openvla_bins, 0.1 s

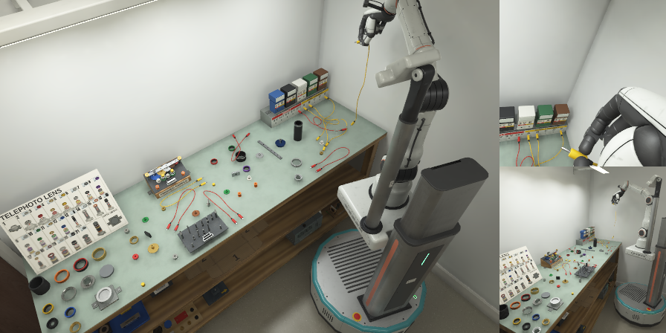R 500 -551 1479, -16 68 72, 4 -72 69, 0, tips 25 54 155, 26 80 156, 10 64 89, -15 61 79, -31 59 72. Base. Camera 2110, -7 -69 -72

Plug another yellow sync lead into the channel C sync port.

128 128 128 128 128 128 0 128 128 128 128 128 128 128 128 128 128 128 128 128 128 128 130 127 128
